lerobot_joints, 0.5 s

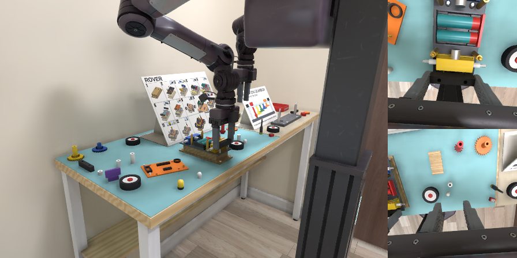R joints 96 62 -120 135 -70 -15 -18, 298 -222 182, 0 0 -100, -3 -100 0, 38. L joints 72 8 -118 110 -67 -27 9, 239 3 69, 0 0 -100, -3 -100 0, 75. Torso joints 855. Base. Camera -202 695 364, 61 -74 -29, -77 -64 1
{"right_j1.pos": 96.2, "right_j2.pos": 61.8, "right_j3.pos": -119.9, "right_j4.pos": 135.5, "right_j5.pos": -70.3, "right_j6.pos": -15.2, "right_j7.pos": -17.7, "right_grip.pos": 35, "left_j1.pos": 72.3, "left_j2.pos": 7.9, "left_j3.pos": -118.3, "left_j4.pos": 110.3, "left_j5.pos": -66.5, "left_j6.pos": -27.1, "left_j7.pos": 9.5, "left_grip.pos": 68, "t1.pos": 855.0, "forward.pos": 0.0, "left.pos": 0.0, "turn_left.pos": 0.0}

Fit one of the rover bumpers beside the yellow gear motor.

{"right_j1.pos": 96.2, "right_j2.pos": 61.8, "right_j3.pos": -119.9, "right_j4.pos": 135.5, "right_j5.pos": -70.3, "right_j6.pos": -15.2, "right_j7.pos": -17.7, "right_grip.pos": 34, "left_j1.pos": 71.5, "left_j2.pos": 7.3, "left_j3.pos": -118.7, "left_j4.pos": 109.0, "left_j5.pos": -65.8, "left_j6.pos": -27.5, "left_j7.pos": 8.8, "left_grip.pos": 58, "t1.pos": 855.0, "forward.pos": 0.0, "left.pos": 0.1, "turn_left.pos": 0.0}
